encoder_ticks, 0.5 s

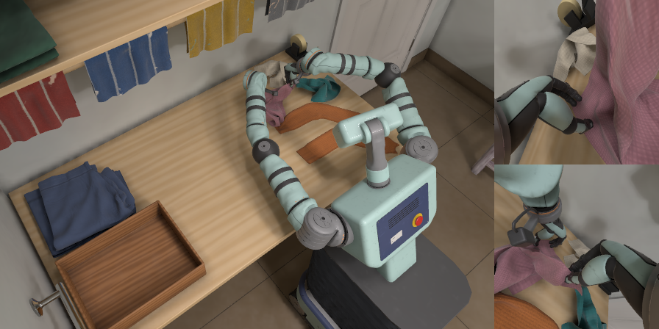R joints 124 55 -66 88 105 -109 98, 684 -101 924, 1 0 -100, 100 -6 1, 0, tips 12 31 106, 18 41 105, 2 43 105. L joints 118 22 -61 33 104 -73 13, 781 -34 813, 1 -1 -100, -74 68 -2, 36, tips 12 -15 104, 18 -63 106, 3 -63 105. Torso joints 41. Base. Camera -118 731 2052, 44 -35 -83, -60 -80 2
3462,2669,1301,3048,3248,803,3164,0,12,31,106,18,41,105,2,43,105,3393,2301,1356,2428,3236,1222,2192,36,12,-15,104,18,-63,106,3,-63,105,41,0,0,2048

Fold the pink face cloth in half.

3461,2668,1301,3046,3247,803,3162,0,18,70,83,14,18,92,5,31,99,3391,2298,1356,2422,3236,1225,2187,23,12,-21,105,18,-55,106,3,-55,105,41,0,0,2048
